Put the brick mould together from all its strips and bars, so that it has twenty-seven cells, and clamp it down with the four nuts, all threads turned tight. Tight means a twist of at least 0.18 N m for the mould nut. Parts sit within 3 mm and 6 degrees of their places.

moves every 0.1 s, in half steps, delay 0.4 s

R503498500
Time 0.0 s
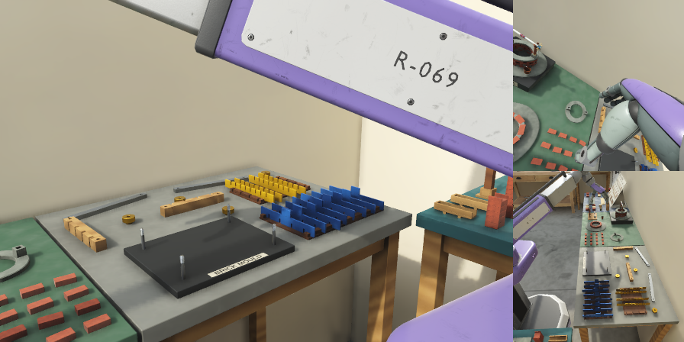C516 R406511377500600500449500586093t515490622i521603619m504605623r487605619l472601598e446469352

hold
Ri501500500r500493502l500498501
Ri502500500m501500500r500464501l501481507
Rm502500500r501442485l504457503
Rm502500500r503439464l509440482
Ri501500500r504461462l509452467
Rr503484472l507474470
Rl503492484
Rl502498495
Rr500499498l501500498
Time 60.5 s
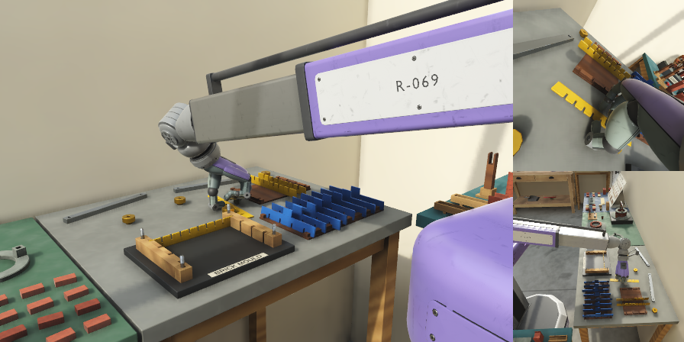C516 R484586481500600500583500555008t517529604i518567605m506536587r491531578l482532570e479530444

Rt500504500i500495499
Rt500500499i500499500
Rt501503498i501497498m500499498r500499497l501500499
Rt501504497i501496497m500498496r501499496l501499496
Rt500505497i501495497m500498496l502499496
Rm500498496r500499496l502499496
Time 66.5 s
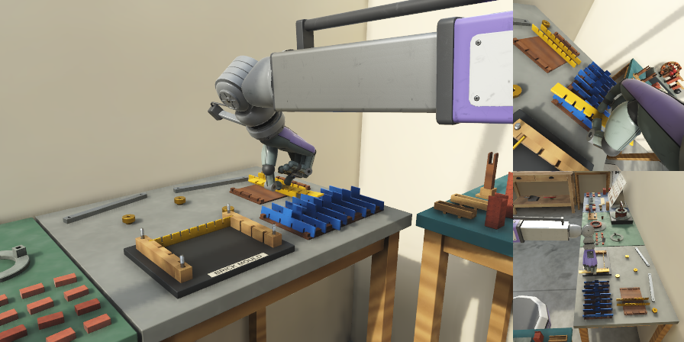C516 R511563445500600500572500569000t517533605i519561605m507532573r492529566l483531558e512511403

R482498471500460503500
R480498473500462503500
R482496474500462503500
R480498473500460503500
R482498471500460503500
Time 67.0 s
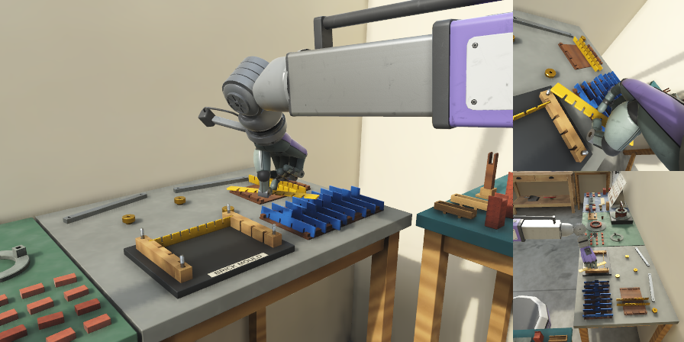C516 R505563437499600500540500592000t517533605i519561605m507532573r492529566l483531558e516511392

R482498471500462503500
R482498474499462502500
R482498474499462502500
R482498474499462502500
R482496471499460504500
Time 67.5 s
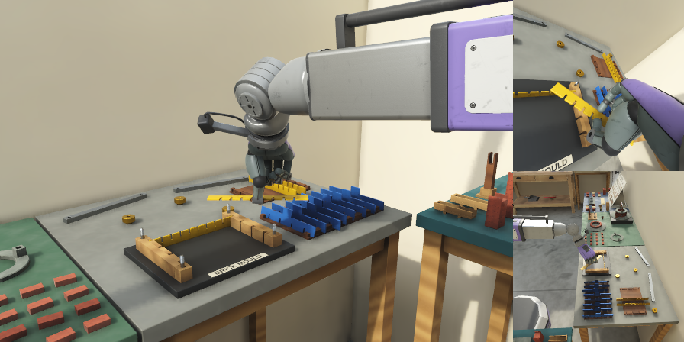C516 R499563430497600500506500600000t517533605i519561605m507532573r492529566l483531558e521511384

R480496473499460504500
R482498474499462502500
R482498474499462502500
R482500474499462502500
R484512475499464502500
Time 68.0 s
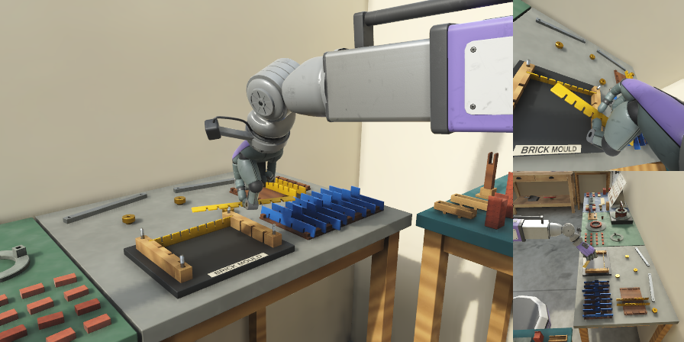C516 R494563423497600499471500596000t517533605i519561605m507532573r492529566l483531558e525511380

R487526480499472502500
R493532490499482502500
R499532494
R501520498
R503508500
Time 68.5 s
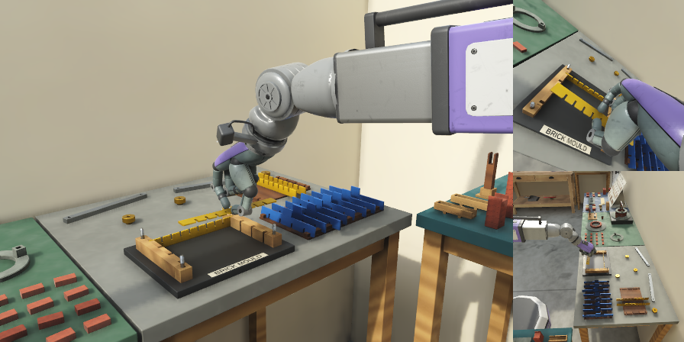C516 R488565416497600497441500581000t517533605i519561605m507532573r492529566l483531558e527511380

R503502500
hold
hold
hold
R503508500498502499500
